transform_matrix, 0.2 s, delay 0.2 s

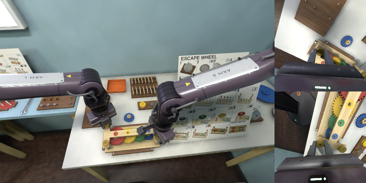R 343 -124 99, 0 0 -100, 92 38 0, 26. L 429 112 99, 0 0 -100, 45 -89 0, 26. Base. Head -6 49. Camera 134 -8 667, 65 -7 -75, -10 -99 0
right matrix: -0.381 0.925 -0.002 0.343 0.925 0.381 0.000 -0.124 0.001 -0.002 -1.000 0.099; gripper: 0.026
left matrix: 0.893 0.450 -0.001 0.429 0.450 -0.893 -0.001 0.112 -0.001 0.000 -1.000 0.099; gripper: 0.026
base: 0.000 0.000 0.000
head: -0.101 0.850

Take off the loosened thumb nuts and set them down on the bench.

right matrix: -0.862 0.507 -0.003 0.344 0.507 0.862 -0.001 -0.124 0.002 -0.002 -1.000 0.101; gripper: 0.017
left matrix: 0.437 0.899 -0.001 0.430 0.899 -0.437 0.007 0.112 0.006 -0.003 -1.000 0.102; gripper: 0.017
